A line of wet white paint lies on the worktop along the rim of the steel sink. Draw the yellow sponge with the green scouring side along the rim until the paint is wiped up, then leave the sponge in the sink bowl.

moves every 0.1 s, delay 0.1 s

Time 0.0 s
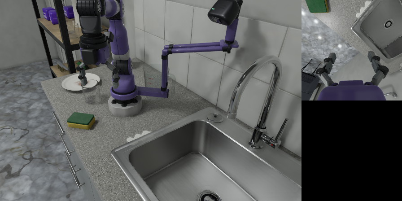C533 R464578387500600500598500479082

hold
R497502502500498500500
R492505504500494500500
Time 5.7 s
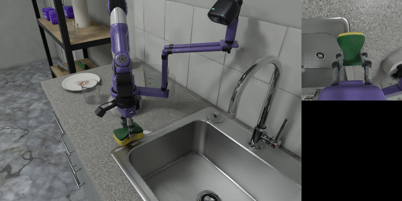C533 R478632404500600500446499584038

hold
R500508500
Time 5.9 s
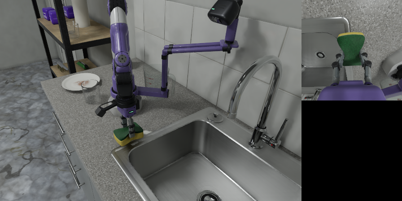C533 R479632404500600500445500584038

R500517499
R501521500
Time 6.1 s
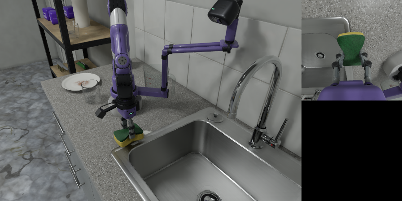C533 R479635404500600500445500584038

R502519501
R505512504
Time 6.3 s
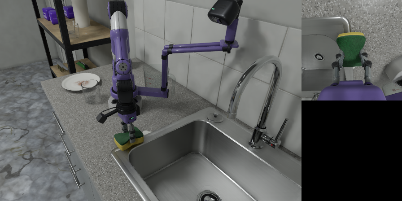C533 R479639404500600500445500584039

R509507506
R511505508
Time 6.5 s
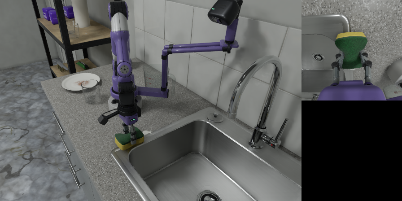C533 R480640405500600499445500584039

R511504509
R511503509
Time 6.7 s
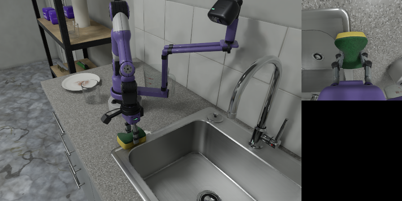C533 R482641406500600499445501584039

R512503508
R512503508
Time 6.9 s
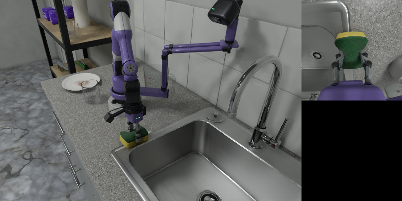C533 R484641408499600499445501584039

R511503508
R511503508
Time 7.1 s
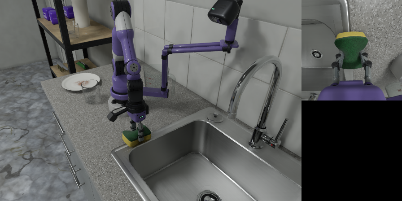C533 R487641409499600499445501584039

R512503508
R512503508
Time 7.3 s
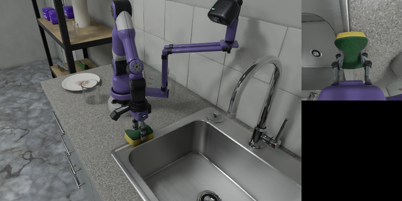C533 R489641410499600499445501584039

R511503509
R511503509
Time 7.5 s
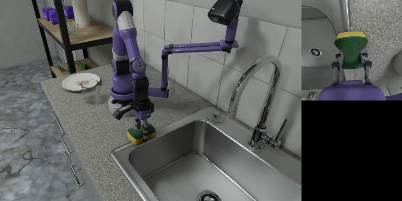C533 R491641412499600499445501584039

R512503508
R512503508
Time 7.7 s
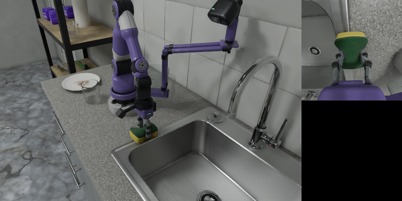C533 R493641414499600499445501584039

R511502508
R511502508
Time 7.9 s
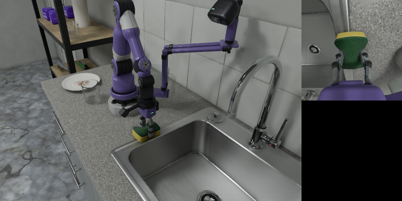C533 R496641415499600499445501584039

R511503508
R509503507
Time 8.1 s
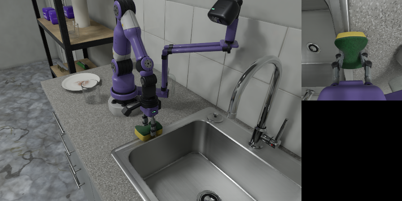C533 R498641416500600499445501584039

hold
R497503499
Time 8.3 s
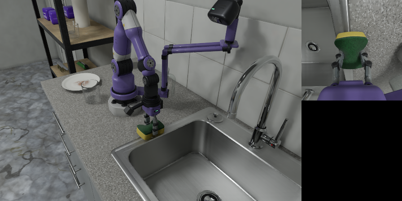C533 R499641417500600499445501584039

R491503495
R487503493
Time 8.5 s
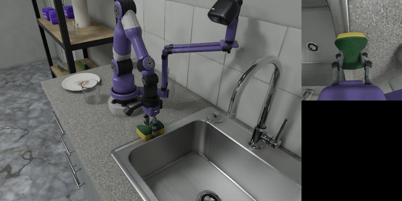C533 R498641417500600499445501584039

R486502492
R485502491
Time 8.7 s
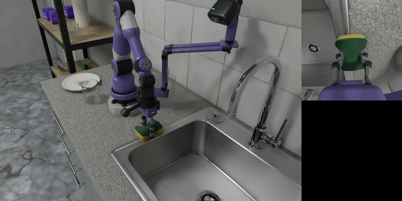C533 R496641415501600500445501584039

R485503491
R485503491
